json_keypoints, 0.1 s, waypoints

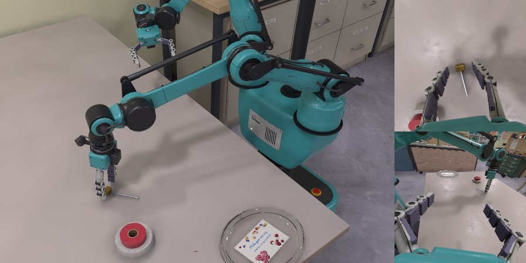R 411 -273 959, 35 89 -29, 91 -39 -11, 116. L 769 -14 774, 5 -7 -100, -78 -62 0, 60. Camera 1048 814 1669, -46 -62 -64, -80 60 0
{"right": {"points": [369.2, -380.3, 993.4, 349.3, -246.5, 966.1, 473.4, -300.2, 951.4]}, "left": {"points": [762.3, -5.9, 893.8, 737.2, -38.8, 774.3, 799.8, 10.7, 774.2]}}

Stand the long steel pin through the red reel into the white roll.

{"right": {"points": [369.4, -380.6, 993.2, 349.5, -246.9, 965.9, 473.6, -300.6, 951.3]}, "left": {"points": [761.6, -7.2, 884.3, 737.5, -39.4, 764.4, 799.6, 10.8, 765.0]}}
